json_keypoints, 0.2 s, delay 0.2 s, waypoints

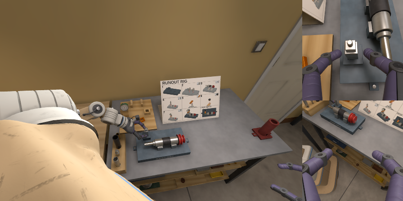R 455 -116 1106, 0 80 -60, 100 0 0, 71, tips 0 -45 146, 0 44 146. L 327 399 914, 58 -37 -73, -56 -83 -2, 39, tips 0 28 146, 0 -28 146. Base. Head 47 43. Camera 71 62 1552, 50 54 -68, 74 -68 0
{"right": {"points": [455.2, -212.2, 1178.5, 409.6, -116.1, 1106.6, 501.1, -116.5, 1106.2], "thumb": [0.0, -44.6, 145.7], "index": [0.0, 43.5, 146.5]}, "left": {"points": [257.9, 443.6, 1001.2, 310.6, 375.1, 912.9, 343.4, 423.8, 914.2], "thumb": [0.0, 27.7, 145.9], "index": [0.0, -27.5, 146.4]}, "base": [0.0, 0.0, 0.000], "head": [0.827, 0.745]}

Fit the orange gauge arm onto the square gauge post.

{"right": {"points": [453.4, -212.3, 1178.7, 409.1, -115.9, 1106.3, 500.6, -116.8, 1106.9], "thumb": [0.0, -45.3, 145.6], "index": [0.0, 43.2, 146.4]}, "left": {"points": [248.9, 489.9, 1037.9, 298.7, 425.3, 943.3, 331.2, 486.4, 944.0], "thumb": [0.0, 33.5, 145.9], "index": [0.0, -32.5, 146.4]}}
